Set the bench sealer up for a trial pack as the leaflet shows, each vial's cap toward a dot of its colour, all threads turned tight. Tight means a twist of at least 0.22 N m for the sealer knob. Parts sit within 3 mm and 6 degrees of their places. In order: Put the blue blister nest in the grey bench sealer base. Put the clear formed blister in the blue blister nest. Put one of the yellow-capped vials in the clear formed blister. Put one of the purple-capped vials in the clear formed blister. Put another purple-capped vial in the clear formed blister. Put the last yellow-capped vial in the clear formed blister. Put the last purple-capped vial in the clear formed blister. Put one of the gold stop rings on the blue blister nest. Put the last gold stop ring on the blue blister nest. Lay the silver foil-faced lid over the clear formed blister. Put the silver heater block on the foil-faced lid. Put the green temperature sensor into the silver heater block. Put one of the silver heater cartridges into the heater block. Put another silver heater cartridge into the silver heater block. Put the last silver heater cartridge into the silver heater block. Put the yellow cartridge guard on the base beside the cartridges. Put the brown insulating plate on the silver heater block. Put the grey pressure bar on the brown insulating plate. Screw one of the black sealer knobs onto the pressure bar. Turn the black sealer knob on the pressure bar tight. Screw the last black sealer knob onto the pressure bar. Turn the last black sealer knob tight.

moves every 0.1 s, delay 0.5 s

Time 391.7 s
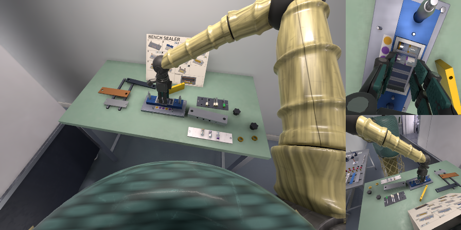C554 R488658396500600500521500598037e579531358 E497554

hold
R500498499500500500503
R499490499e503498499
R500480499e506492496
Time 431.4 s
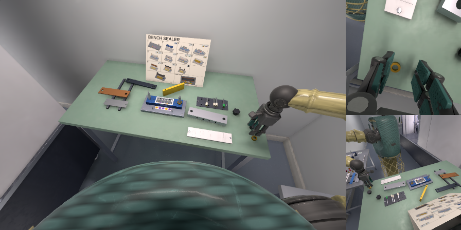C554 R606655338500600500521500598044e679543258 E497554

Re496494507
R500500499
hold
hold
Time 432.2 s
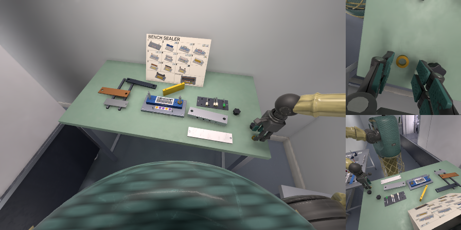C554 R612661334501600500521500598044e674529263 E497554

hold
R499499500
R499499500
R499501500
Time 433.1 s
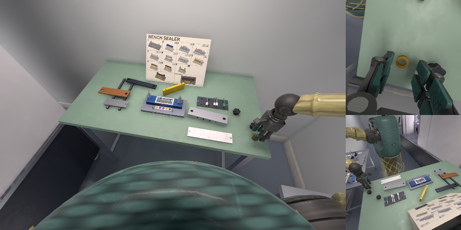C554 R612661335501600500521500598044e674529263 E497554

hold
hold
hold
R500500499500500500475
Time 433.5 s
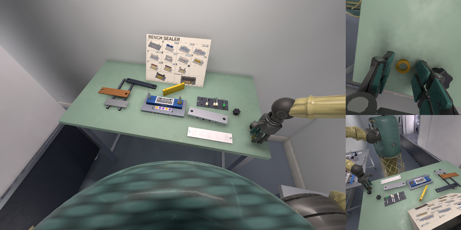C554 R612668334501600500521500598044e672527271 E497554

hold
hold
R499499500
R499497500
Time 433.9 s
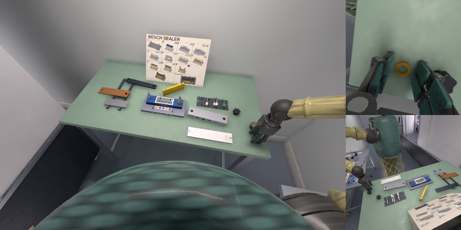C554 R612669334500600500521500598045e672527272 E497554

R498489501e490480506
R495479502e481464510
R484470506
R472467511
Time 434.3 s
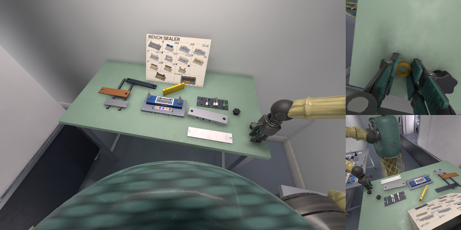C554 R612669334500600500521500598025e672527272 E497554

R462473516e485486521
R455483520e482493534
R451490522e477494543
R450492522e472493545
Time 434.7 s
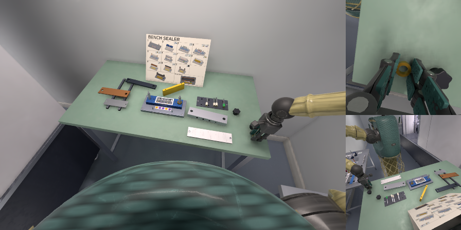C554 R610663335500600500521500598025e665516274 E497554

R449492521e468492545
R449493521e465492544
R449493522e462494542
R450494522e462494538
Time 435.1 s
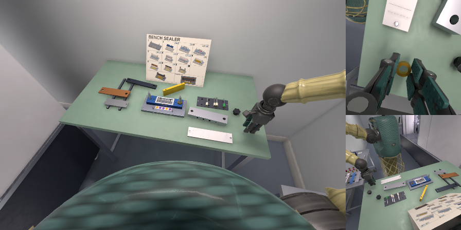C554 R593653342501600500521500598025e657510289 E497554

R450493523e461495536
R449493522e460496534
R449493522e460497531
R450493522e461499528
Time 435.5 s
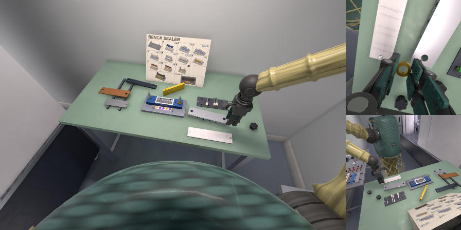C554 R572650352501600499521500598025e641506309 E497554

R450493522e461500527
R450493523e461501525
R450493523e461502523
R450493523e461503521
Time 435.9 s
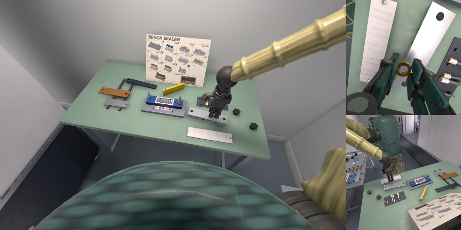C554 R550647362501600499521500598025e623504324 E497554

R450493522e461504520
R450493522e461506519
R450493522e461507517
R450493522e461508516
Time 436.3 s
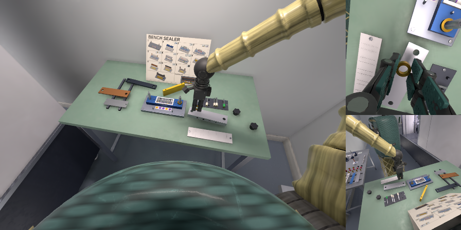C554 R529644372500600499521500598025e605504336 E497554

R450493522e461509515
R451493522e461509514
R451494521e461511513
R452495521e461512511
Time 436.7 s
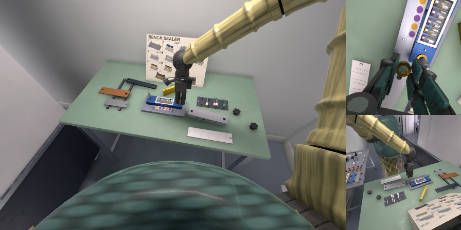C554 R507641381500600499521501598025e588506344 E497554

R456500519e463514510
R463504517e468515510
R475509511e477513508
R488512505e487510505
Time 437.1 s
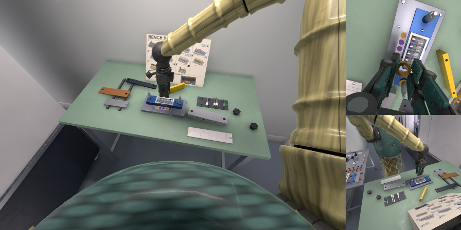C554 R485638391500600499521501598025e571510351 E497554

R497509501e495506503
R500502501e499502501
hold
hold
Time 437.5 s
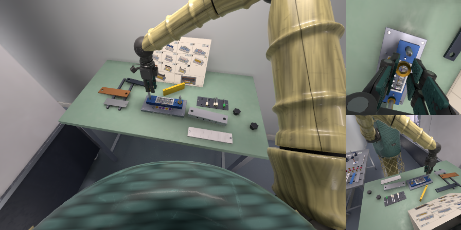C554 R468638399500600499521501598025e558516355 E497554

hold
hold
R501500499
R502500499
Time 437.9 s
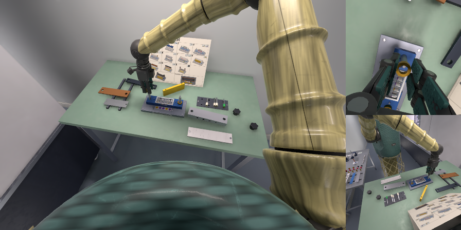C554 R466641400500600500521500598025e556518356 E497554

hold
hold
hold
R499507501500500499500
R499515502
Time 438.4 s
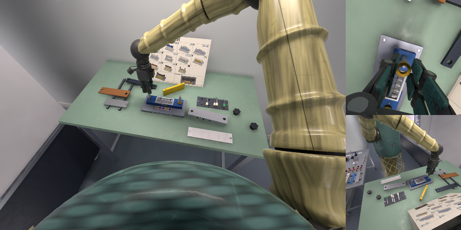C554 R466641400500600500521500598025e556518356 E497554

R499521501
R499523500e496514506
R500523499
R500523500
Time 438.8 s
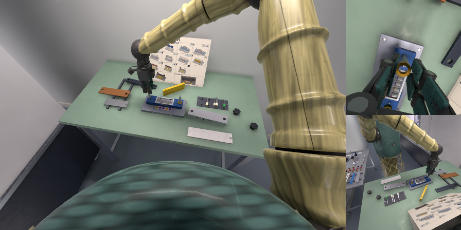C554 R466641400500600500521500598025e556518356 E497554

R499519500
R499514500
R500507499
hold
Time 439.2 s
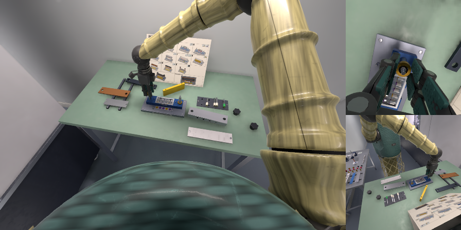C554 R466651401501600500521500598025e553524358 E497554

hold
hold
R500500500500500500511
hold
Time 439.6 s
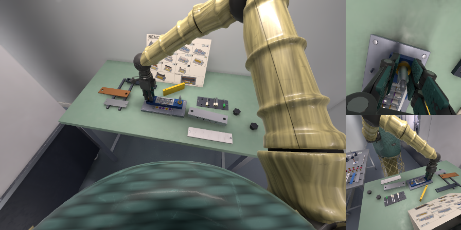C554 R466658401501600500521500598025e551527359 E497554

hold
hold
R500498500
R500490500
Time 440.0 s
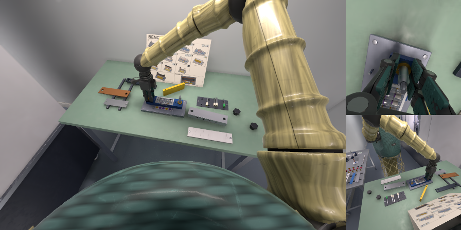C554 R466658401501600500521500598025e551527359 E497554

R500480500e507491497
R499468500e510485494
R498461500500500500503e508480492
R488462499e499482492
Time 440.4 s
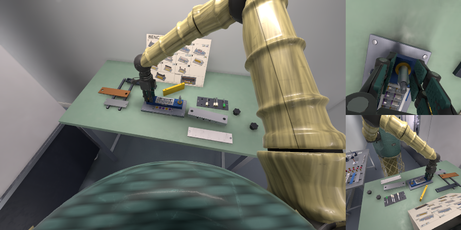C554 R466658401501600500521500598036e551527359 E497554

R474469498500500500507
R462489498
R454507498499500500506
R451517497e458522505
